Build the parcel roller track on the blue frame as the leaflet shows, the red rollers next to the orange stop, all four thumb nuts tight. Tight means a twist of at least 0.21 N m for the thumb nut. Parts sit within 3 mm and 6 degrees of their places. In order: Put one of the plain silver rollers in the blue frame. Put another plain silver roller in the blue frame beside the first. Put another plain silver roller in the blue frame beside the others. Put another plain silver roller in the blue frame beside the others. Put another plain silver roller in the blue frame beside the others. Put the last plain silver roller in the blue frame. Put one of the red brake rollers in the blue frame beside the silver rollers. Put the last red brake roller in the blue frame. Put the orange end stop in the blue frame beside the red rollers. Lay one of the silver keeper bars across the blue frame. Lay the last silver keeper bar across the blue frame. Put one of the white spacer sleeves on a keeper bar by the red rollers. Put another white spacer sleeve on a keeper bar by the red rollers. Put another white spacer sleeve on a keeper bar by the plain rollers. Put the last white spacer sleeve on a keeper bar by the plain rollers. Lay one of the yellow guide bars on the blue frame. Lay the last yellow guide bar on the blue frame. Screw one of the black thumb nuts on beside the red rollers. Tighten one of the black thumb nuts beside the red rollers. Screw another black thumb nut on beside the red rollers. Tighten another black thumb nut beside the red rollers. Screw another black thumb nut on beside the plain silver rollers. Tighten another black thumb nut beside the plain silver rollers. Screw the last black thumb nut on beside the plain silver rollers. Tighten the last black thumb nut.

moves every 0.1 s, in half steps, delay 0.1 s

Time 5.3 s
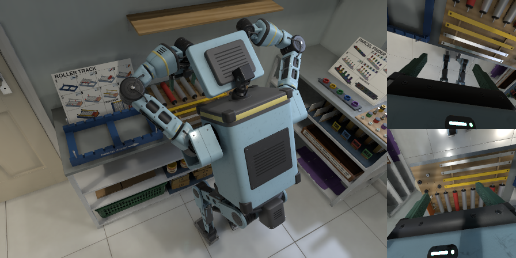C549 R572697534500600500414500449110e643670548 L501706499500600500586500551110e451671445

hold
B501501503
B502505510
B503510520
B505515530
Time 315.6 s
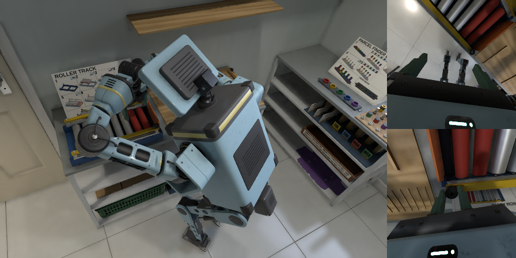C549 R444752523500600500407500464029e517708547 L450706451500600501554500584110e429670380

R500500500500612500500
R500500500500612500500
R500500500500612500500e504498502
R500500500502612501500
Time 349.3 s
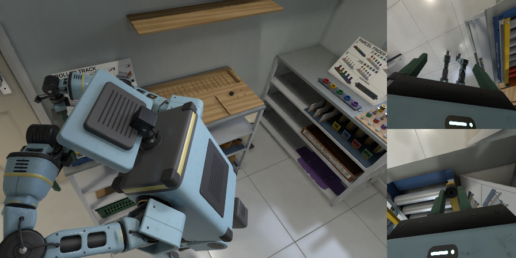C549 R351752478500600500484500599029e427708487 L401706368500600501518499598110e408670294

R498500504502612501500
R497500505502612501500
R497500505502612501500
R499500506502612501500
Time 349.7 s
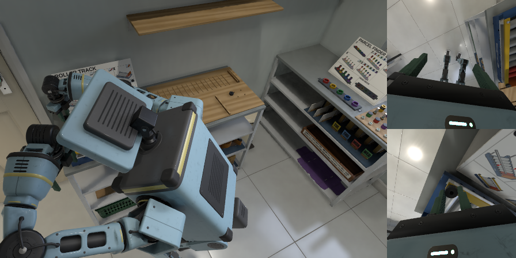C549 R351752478500600499553501585029e427709487 L401706368500600501518499598110e408670294

R499500506502612501500
R499500506502612501500
R499500506502612501500
R499500506502614501500
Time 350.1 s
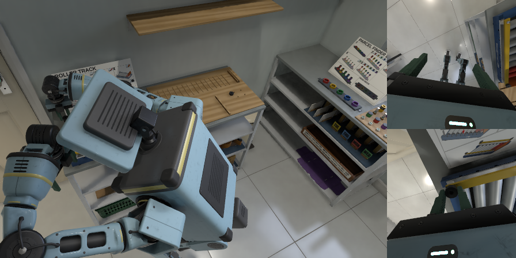C549 R351752477499600499598501518029e427709487 L401706368500600501518499598110e408670294

R501500507501614498500
R501500507501614498500
R501500507501614498500
R500500504502612501500
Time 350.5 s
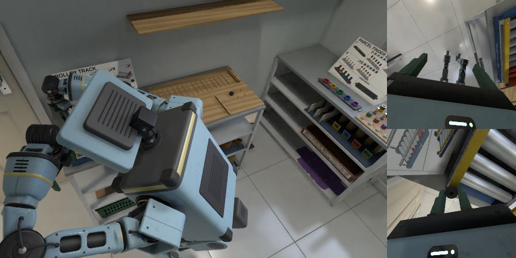C549 R351752478500600499573500431029e427710486 L401706368500600501518499598110e408670294

R500500504502604501500e499514497
R500500504500566500500
R500500504500526500500
hold
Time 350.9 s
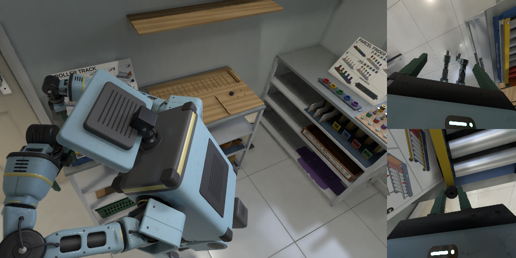C549 R351752478499600499540500408029e427712486 L401706368500600501518499598110e408670294

hold
R500500500
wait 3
R501500503500454500507
R500500504500406500500
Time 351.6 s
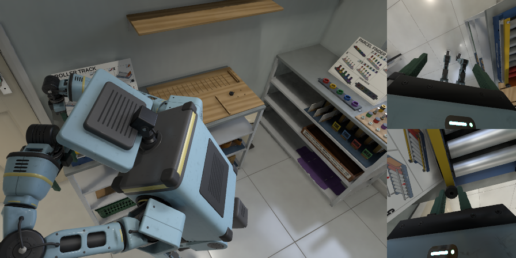C549 R351752478499600499551500414031e427712486 L401706368500600501518500598110e408670294

R500500504500388500500
R499500502502390501500
R500500500502388501500
R500500500500388500500
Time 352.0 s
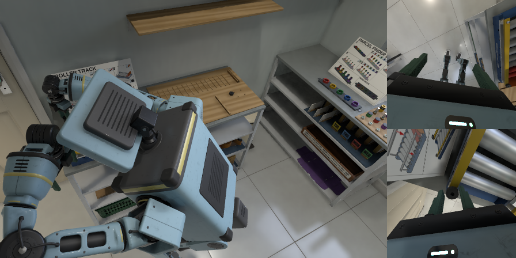C549 R351752478499600500598501479035e427711486 L401706368500600501518500598110e408670294

R500500500500388500500
R500500500500388500500
R500500500500388500500
R500498500500388500500
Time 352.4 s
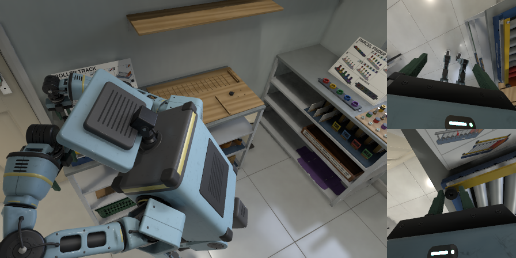C549 R351752478500600500581501559035e427710487 L401706368500600501518500598110e408670294

R500500500500388500500
R500500500500388500500
R500500500500388500500
R500500500500388500500
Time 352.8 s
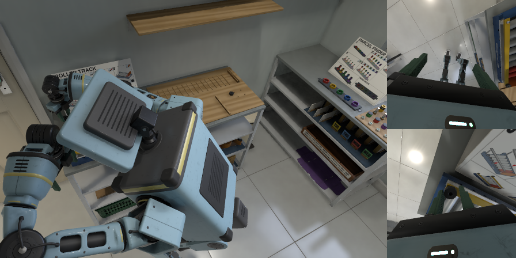C549 R351752478500600500521500598036e427709487 L401706368500600501518500598110e408670294

R500500500500390500500
R498500499500388500500
R498500499500388500500
R500500500500386500500
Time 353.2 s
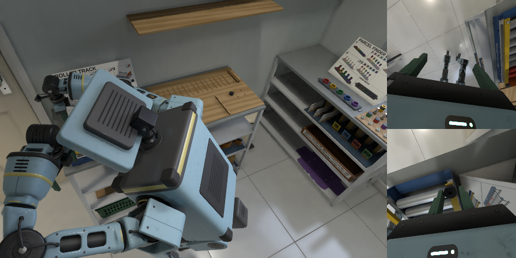C549 R351752478500600500443500582035e427708487 L401706368500600501518500598110e408670294

R502500501500388500500
R500500500500388500500
R500500500500388500500
R500500500500388500500
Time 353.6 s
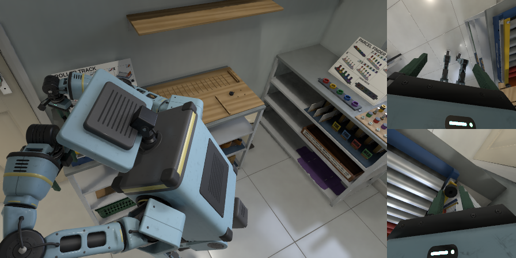C549 R351752478499600500400499502035e428707487 L401706368500600501518500598110e408670294

R500500500500390500500
R500500500500390500500
R500500500500388500500
R500500500500388500500
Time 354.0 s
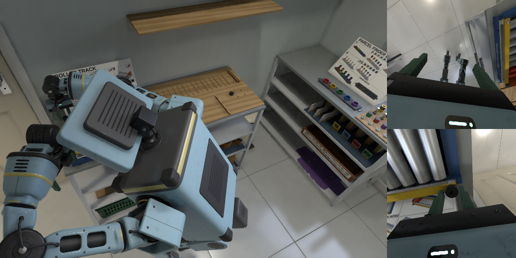C549 R351752478499600500424499436035e428707488 L401706368500600501518500598110e408670294

R500500500500388500500
R500500500501394498500
R500500500501434498500
R500500500500476500500
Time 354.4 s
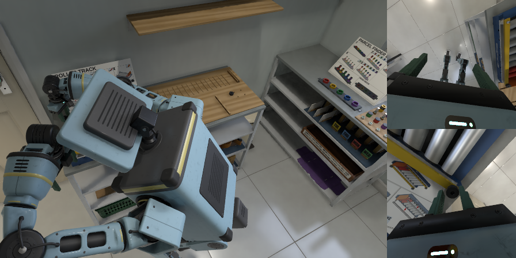C549 R351752478500600500490500400035e428706487 L401706368500600501518500598110e408670294

hold
R500500500500500500500
hold
R500500500500508500490
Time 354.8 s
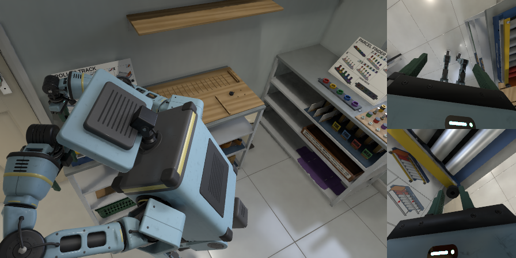C549 R351752478499600500495500400035e428706487 L401706368500600501518500598110e408670294

R500500500500546500500
R500500504500588500500
R500500504500610500500
R500500504500614500500
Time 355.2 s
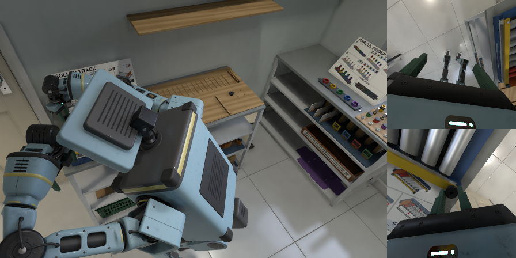C549 R351752478499600499445499416029e428707487 L401706368500600501518499598110e408670294

R500500504500614500500
R500500504500614500500
R500500504500614500500
R500500504500614500500
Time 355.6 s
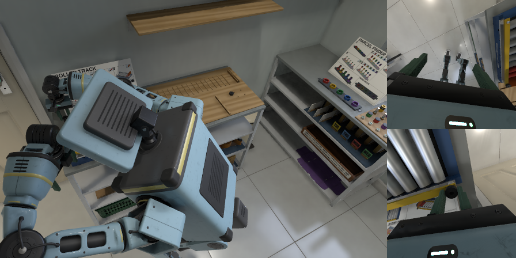C549 R351752478499600499400499494029e428707488 L401706368500600501518499598110e408670294

R500500504500612500500
R500500504501614498500
R500500504501614498500
R500500504502614501500
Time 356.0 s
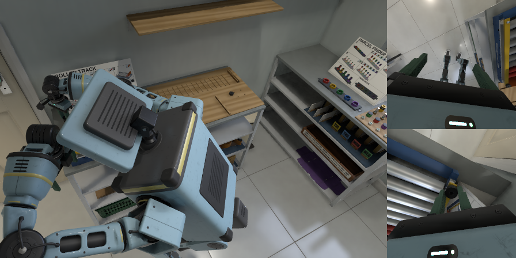C549 R351752478500600500428500569029e427708487 L401706368500600501518499598110e408670294

R500500504502614501500
R500500504500614500500
R500500504500616500500
R500500504500614500500
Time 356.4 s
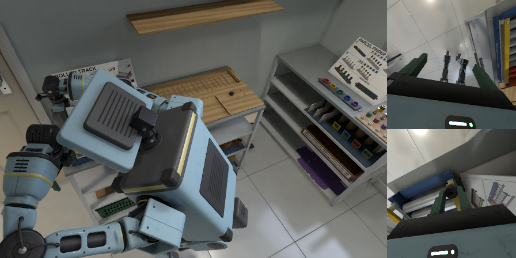C549 R351752478499600500503500600029e428708487 L401706368500600501518499598110e408670294

R500500504500614500500
R500500504500614500500
R499500506500614500500
R499500506500614500500
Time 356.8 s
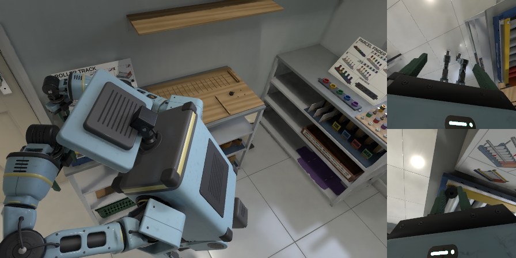C549 R351752478499600499568501573029e427709487 L401706368500600501518499598110e408670294

R499500506503616499500
R499500506503614499500
R499500506502612501500
R499500506500614500500
